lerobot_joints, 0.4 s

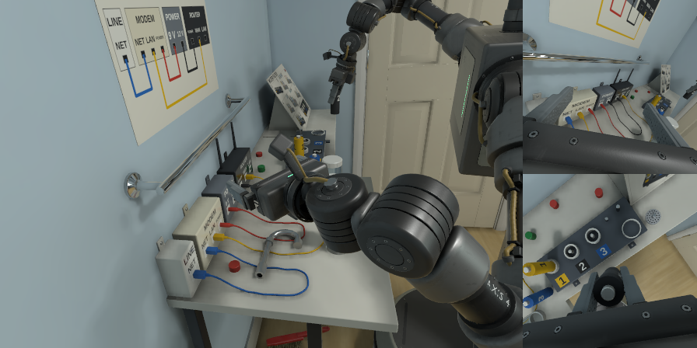R joints 129 38 -118 124 -72 4 2, 511 -281 209, 33 -6 -94, -17 -98 0, 33. L joints -4 54 49 119 -67 16 -100, 467 458 274, 79 -59 -14, -58 -81 12, 110. Torso joints 665. Camera 239 904 528, 41 -79 -45, -91 -41 -10
{"right_j1.pos": 128.5, "right_j2.pos": 38.2, "right_j3.pos": -118.3, "right_j4.pos": 123.7, "right_j5.pos": -71.7, "right_j6.pos": 3.6, "right_j7.pos": 1.7, "right_grip.pos": 30, "left_j1.pos": -3.5, "left_j2.pos": 54.0, "left_j3.pos": 49.2, "left_j4.pos": 118.9, "left_j5.pos": -66.5, "left_j6.pos": 16.0, "left_j7.pos": -100.2, "left_grip.pos": 100, "t1.pos": 665.0}

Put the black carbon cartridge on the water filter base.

{"right_j1.pos": 123.4, "right_j2.pos": 33.8, "right_j3.pos": -117.8, "right_j4.pos": 117.8, "right_j5.pos": -68.8, "right_j6.pos": 1.2, "right_j7.pos": -3.9, "right_grip.pos": 24, "left_j1.pos": -3.5, "left_j2.pos": 54.0, "left_j3.pos": 49.1, "left_j4.pos": 118.8, "left_j5.pos": -66.5, "left_j6.pos": 16.0, "left_j7.pos": -100.3, "left_grip.pos": 100, "t1.pos": 664.9}
